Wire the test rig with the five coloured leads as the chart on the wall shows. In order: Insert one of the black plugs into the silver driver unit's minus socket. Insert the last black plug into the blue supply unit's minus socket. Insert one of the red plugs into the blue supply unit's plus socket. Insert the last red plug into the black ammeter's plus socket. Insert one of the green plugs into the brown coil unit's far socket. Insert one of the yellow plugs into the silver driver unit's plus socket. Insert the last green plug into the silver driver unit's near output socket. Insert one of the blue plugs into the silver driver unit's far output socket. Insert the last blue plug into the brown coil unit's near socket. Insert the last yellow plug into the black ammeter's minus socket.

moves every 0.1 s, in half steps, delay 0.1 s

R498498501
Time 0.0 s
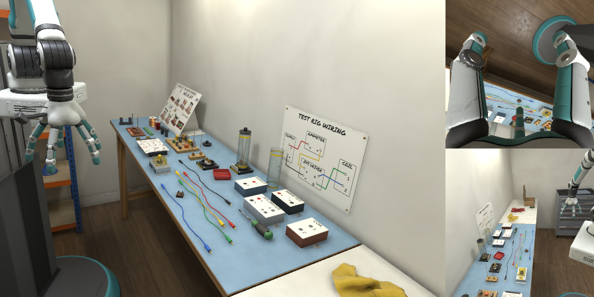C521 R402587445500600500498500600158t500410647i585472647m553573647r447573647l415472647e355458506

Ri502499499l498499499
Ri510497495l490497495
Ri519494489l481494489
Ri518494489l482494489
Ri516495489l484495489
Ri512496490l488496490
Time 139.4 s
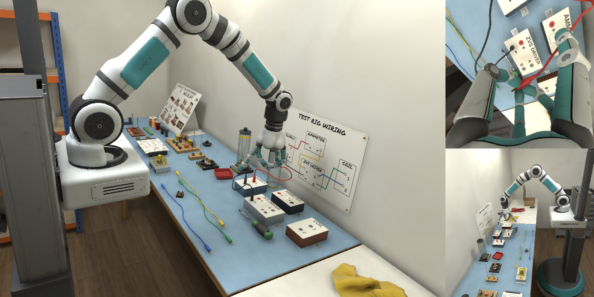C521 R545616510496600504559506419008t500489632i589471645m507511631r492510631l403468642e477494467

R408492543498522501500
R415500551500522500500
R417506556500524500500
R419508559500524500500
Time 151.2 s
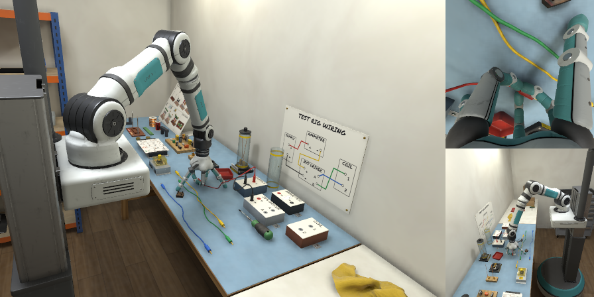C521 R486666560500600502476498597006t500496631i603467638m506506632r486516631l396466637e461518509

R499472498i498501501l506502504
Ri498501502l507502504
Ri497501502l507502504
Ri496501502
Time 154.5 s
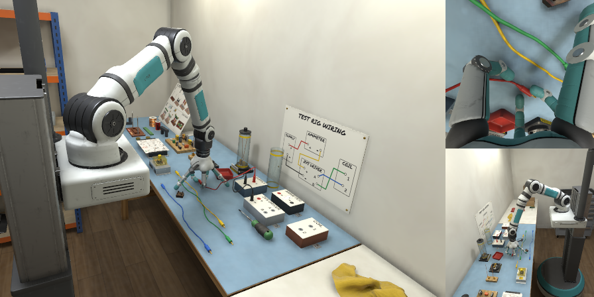C521 R487664560498600508476492597045t500471632i613463629m517523632r479528636l387463629e462516507

R505474512490522498500r502498497
R506476513490524498500r502498497
R507478518493518498500r501498498
R509478524497508500500r501498499
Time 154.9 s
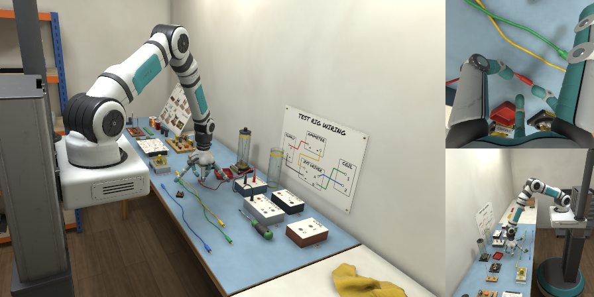C521 R488659562500600502490499599046t500470632i613463629m518524632r481527634l387463629e460514507

R507484518
R504492507
Rr501499500
hold
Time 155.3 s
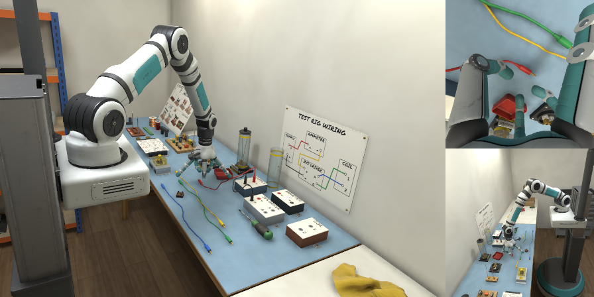C521 R489656566500600500493500600045t500470632i613463629m518524632r482525633l387463629e459515508

hold
R494506484500502500500
R490516472497506500500
R486526467494510499500
R487534469493510501500
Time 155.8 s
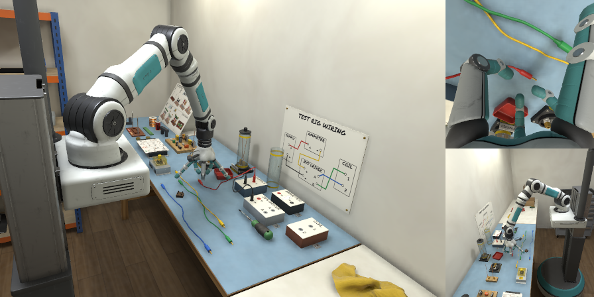C521 R488658564500600499496501600044t500470632i613463629m518524632r482524633l387463629e459515508

R491534479494508499500
R497530490
R499522496
R500516497
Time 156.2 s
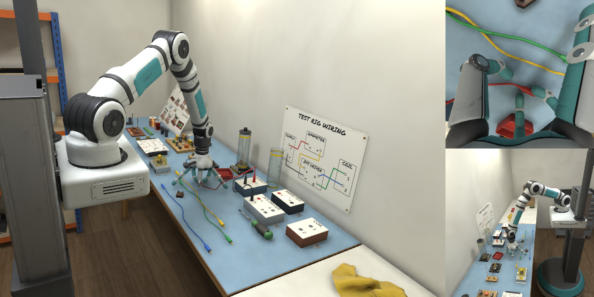C521 R486666559500600495501505600044t500470632i613463629m518524632r482524633l387463629e460519510

hold
hold
hold
Rt500501500m498499501r502498501
Rt500503500m497498501r502497501
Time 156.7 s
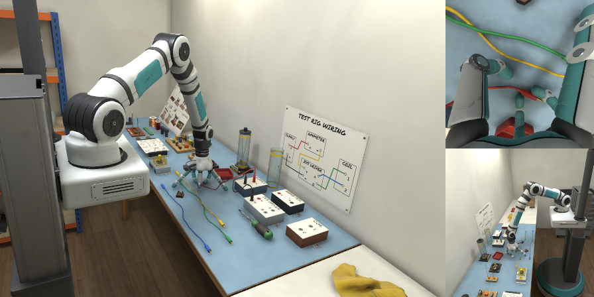C521 R486667559501600496501504600043t500470632i613463629m518523631r483523632l387463629e460520510

Rm497498501
Rt500504500m497497501r503497501
Rt500505500m497497501r503497501
Rm498497501r503497501
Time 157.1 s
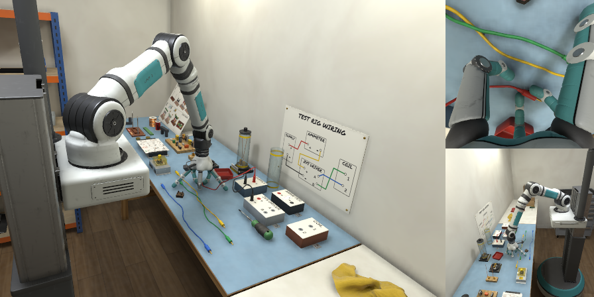C521 R486667560501600496501504600035t500474632i613463629m515520632r485520632l387463629e460520510

Rt500504501m497497501r503497501
Rt500504500m497497500r501499500
Rt500504500m497497500r499501500
Rt500505499m497497500
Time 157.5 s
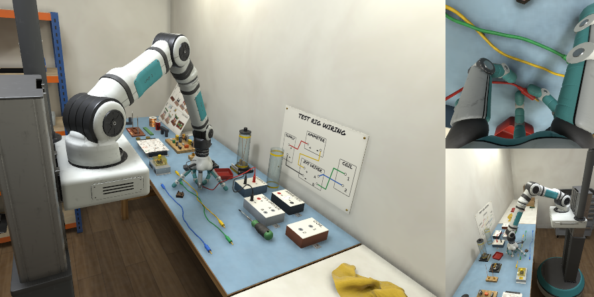C521 R486667560501600496501504600026t500479633i613463629m513517632r487517632l387463629e460520510

Rt500505500m497497501
R499502496t500505500m497497501
Rt500504500m497497501
Rt500505500m497497501
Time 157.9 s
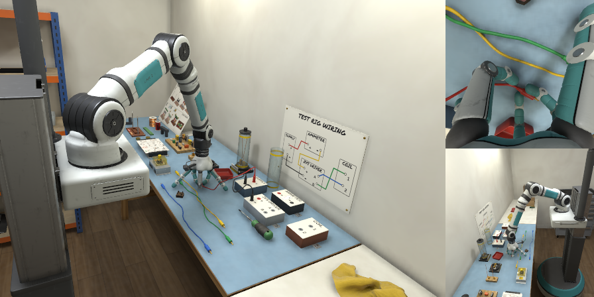C521 R486667560500600496501504600021t500485633i613463629m511514632r486518632l387463629e460521511

Rt500505500m497497501
Rt500505500m497497501
Rt500505500m497497501
Rt500505500m497497501
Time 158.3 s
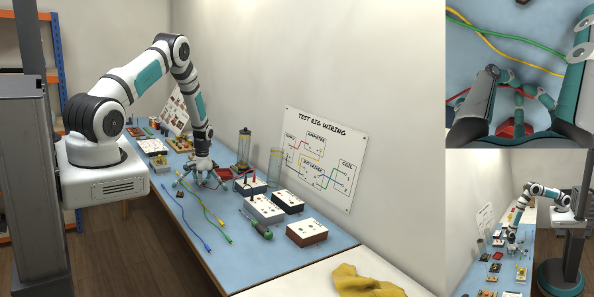C521 R486667560500600496501504600014t500490632i613463629m509510632r485518632l387463629e460521511

Rt500505500m496497501
Rm496497500
Rm496497501
Rm496496502r501501501
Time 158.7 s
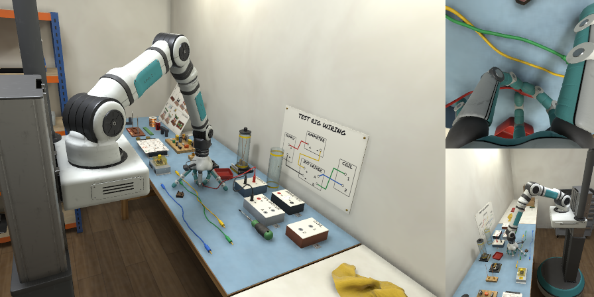C521 R486667560500600495501505600009t500495633i613463629m507507632r485518632l387463629e460521511

Rm495496502
Rt500503497i498501501m497499497r503499499l501501501
Rt500507493i495502505m496497494r505495496l504501504
Rt500510490i494502505m494495491r506493494l506502505
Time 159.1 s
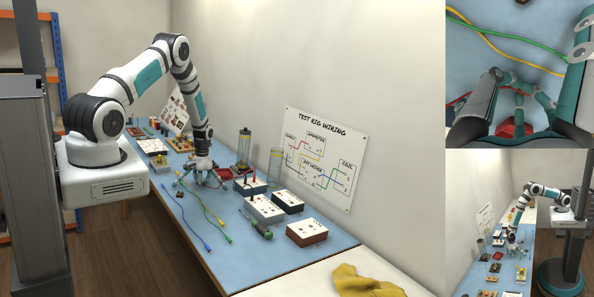C521 R486667560500600495501505600008t500495633i611464630m506505633r485519633l388464630e460520510

R499500496t500509492i494502505m494494493l506502505
R499492496i494502505m494495495l506502505
R499484496i494502505r505496497l506502505
R500478497i494502505l506502505
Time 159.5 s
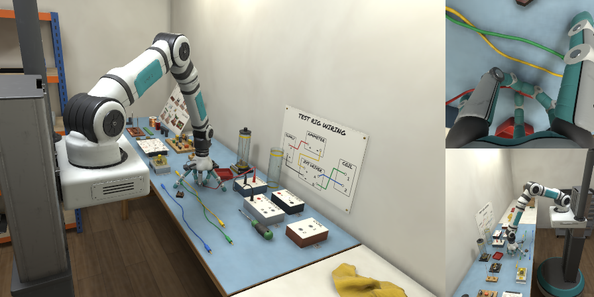C521 R486667559500600495501505600006t500497631i606466635m506505631r486516631l394466635e460520510

R499474498i494502504l506502504
R499470498i494502504l505501503
R499472498l503501502
Ri495502503l504501502
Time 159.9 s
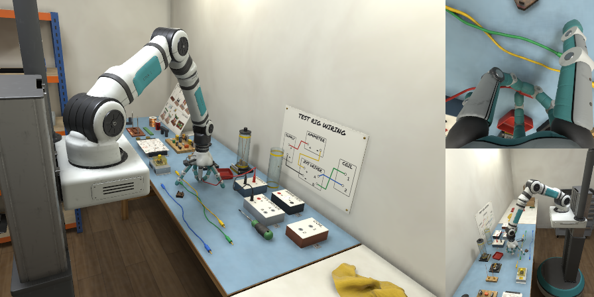C521 R486661559501600495501505600006t500497631i599468641m506505631r486517631l401468640e459516509

Rl504502503
Rl503501502
Ri497501501l503501502
R499484496t500511490m492492492r507493494l500500499
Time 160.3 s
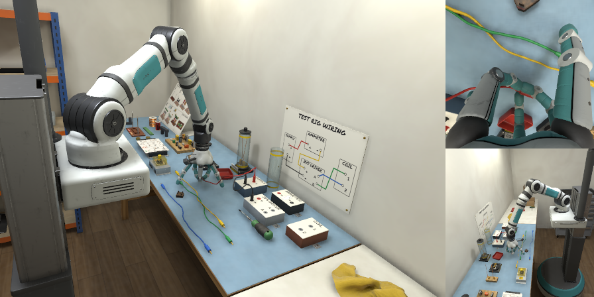C521 R486661559500600495501505600006t500497631i594470643m506505631r486517631l405469643e459515508

R497462497t500512489i497501501m491491491r507492494
R497436500497498497500i497501501l501500500
R496410501494496492500t500512489r507492494l504501502
R493396501491494489500l505502503
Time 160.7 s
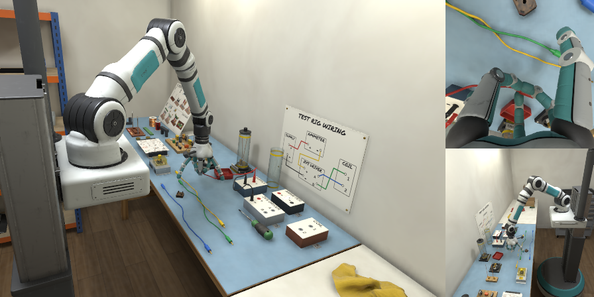C521 R486650560502600494500506600005t500497631i591471644m506505631r487516630l406469643e457510505

R494392499488492489500i499500501
R501394492488492489500l503501501
R512398477487492487500
R527414457486492486500
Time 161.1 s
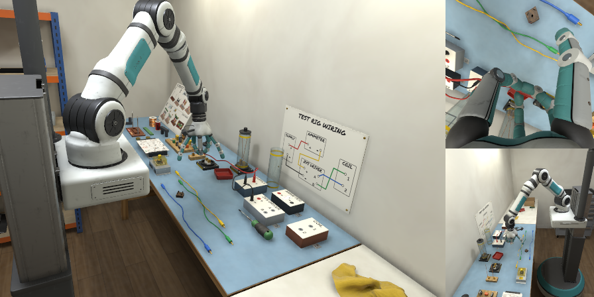C521 R486627558512598486495514599005t500497631i590471645m506505631r487516630l411471645e450498498

R543438436484490484500
R555460423483490483500
R561476417483490483500
R564488418482490484500
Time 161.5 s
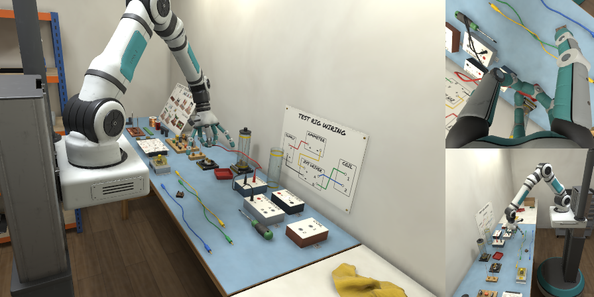C521 R497615544525594476491527596005t500497631i589471645m506505631r487516630l411471645e448490489

R570494421480490483500
R578496427480490483500
R583498434480490483500
R586502438479490484500
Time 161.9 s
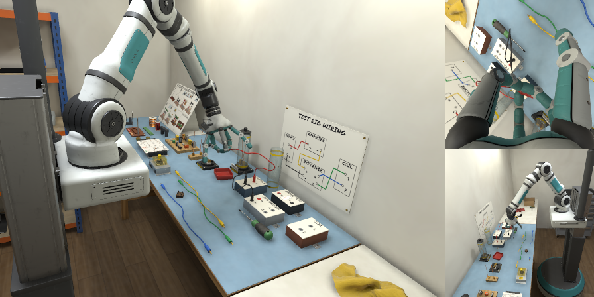C521 R513613527538586466487541590005t500497631i589471645m506505631r487516630l411471645e451488485

R589506444479492484500
R592510452480492485500
R596512456480492485500
R598518468482492484500
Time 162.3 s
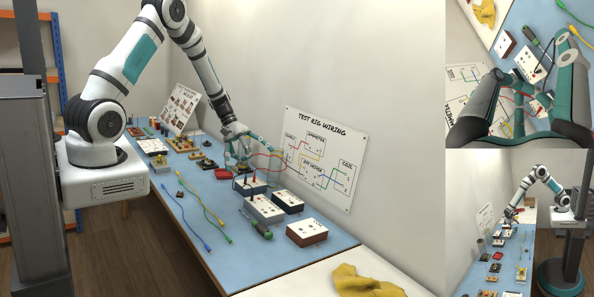C521 R534614516549575456487556582005t500497631i589471645m506505631r487516630l411471645e459492486

R599526485483492486500
R598536505483492488500
R593544521483494488500
R584556532485494489500
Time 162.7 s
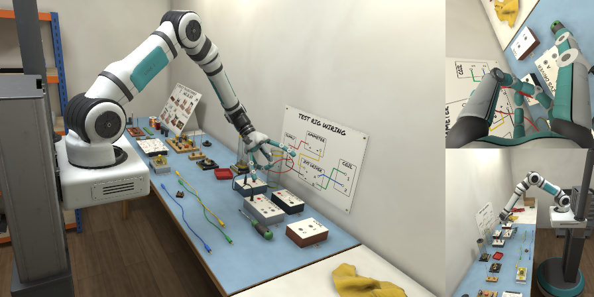C521 R556620514558564449489568572005t500497631i589471645m506505631r487516630l411471645e470504491

R571570535487494490500
R553580526491496492500
R531584516495498494500
R516572507497498497500
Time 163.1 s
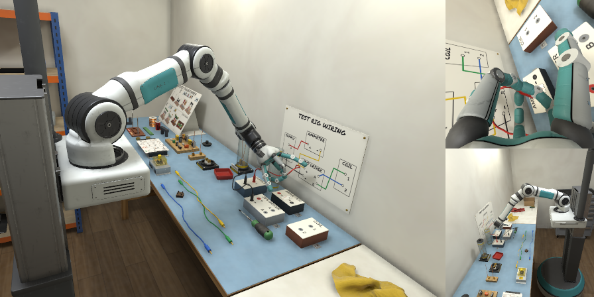C521 R570635521563555445491575566005t500497631i589471645m506505631r487516630l411471645e480527500

R504552502
R499530498
hold
hold
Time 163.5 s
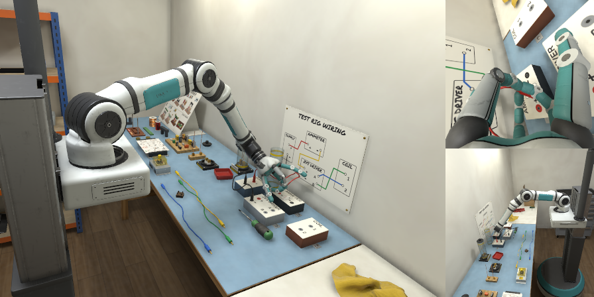C521 R571645522564554445492576565005t500497631i589471645m506505631r487516630l411471645e483538503

hold
hold
hold
R512508524498496501500
R524516548497494503500
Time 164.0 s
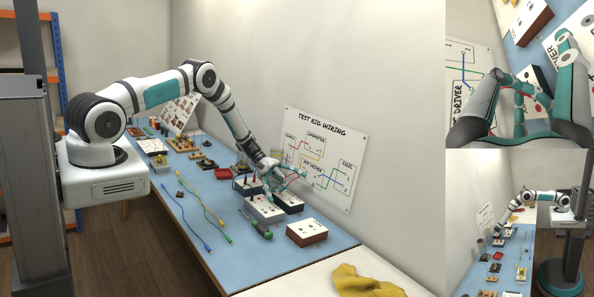C521 R572645523564554445491576565005t500497631i589471645m506505631r487516630l411471645e483538503

R517518536
R505514509
R499508496
R497504497501500502500
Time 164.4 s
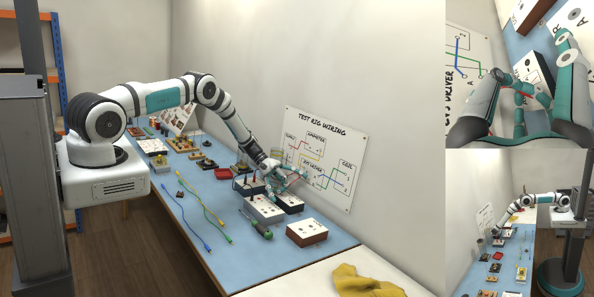C521 R575649529565554446489577563005t500497631i589471645m506505631r487515630l411471645e483548505

R497502500508500509500
R494498502514502514500
R491494502517502514500
R490496501516502516500
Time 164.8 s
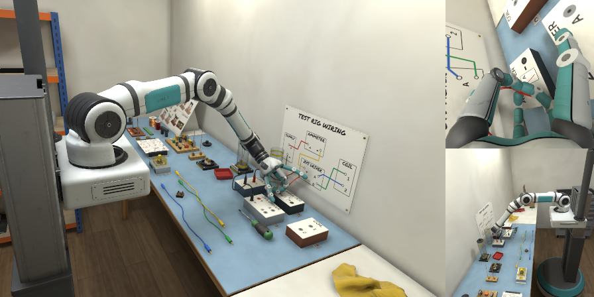C521 R574649530560562450484571569004t500497631i589471645m507505631r486514630l411471645e484545504

R491496502517502517500
R490498503520502517500
R490500501518502519500
R492502499518502519500r509494493
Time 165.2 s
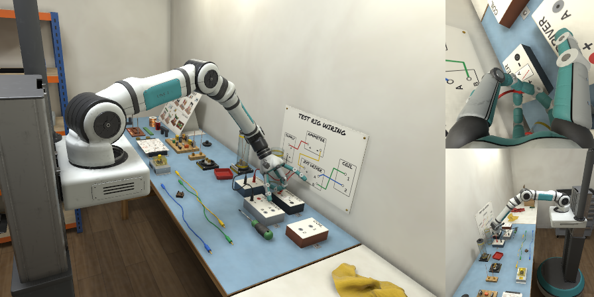C521 R572649531551575458477559578005t500497631i589471645m506505631r485514631l411471645e485538501

R494502499512502511500
R499500498504500505500
hold
hold
